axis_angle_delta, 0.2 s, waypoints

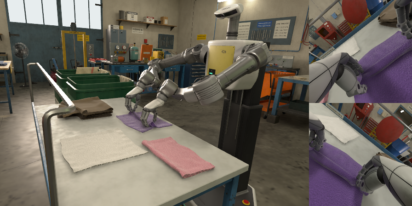R 589 -214 846, -1 0 -100, 98 18 -1, 0, tips 18 46 132, 23 63 135, 6 62 135, -11 57 132. L 557 -19 822, 2 0 -100, -98 -18 -2, 36, tips 14 -25 134, 25 -77 135, 6 -77 135, -11 -77 131. Base. Camera 977 976 1236, -40 -88 -26, -92 40 4

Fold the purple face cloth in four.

right position: 0.0 0.0 0.0; gripper: 0.0; thumb: 0.3 3.0 -1.6; index: -0.2 -2.1 -0.9; middle: 0.0 -1.1 -0.5; ring: 0.0 0.0 0.0
left position: -0.1 0.0 -0.1; rotation: 0.13 0.98 0.18 0.3; gripper: 3.4; thumb: 0.0 0.0 0.0; index: -0.1 0.2 0.0; middle: 0.1 0.2 0.0
base: 0.0 0.0 0.0
